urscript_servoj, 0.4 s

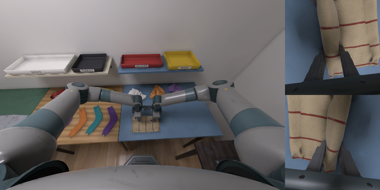R joints 68 25 -113 99 64 -61 -6, 485 -96 16, -3 3 -100, 100 0 -3, 32. L joints 65 18 -109 95 64 -66 -4, 488 28 17, -3 -3 -100, -100 1 3, 33. Torso joints 868. Base. Head 0 52. Camera 132 -1 807, 62 0 -79, 0 -100 0
servoj([1.1861, 0.4404, -1.9768, 1.7360, 1.1180, -1.0727, -0.1019]) # right
rq_move(192) # right
servoj([1.1368, 0.3101, -1.8960, 1.6569, 1.1116, -1.1560, -0.0739]) # left
rq_move(190) # left
set_torso([0.868])
set_base([0.000, 0.000, 0.0000])
set_head([-0.0014, 0.9018])

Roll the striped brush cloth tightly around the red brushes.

servoj([1.1897, 0.4365, -1.9717, 1.7112, 1.1344, -1.0679, -0.1275]) # right
rq_move(193) # right
servoj([1.1400, 0.3060, -1.8901, 1.6320, 1.1260, -1.1521, -0.0977]) # left
set_base([0.000, 0.000, -0.0001])
set_head([-0.0014, 0.9007])
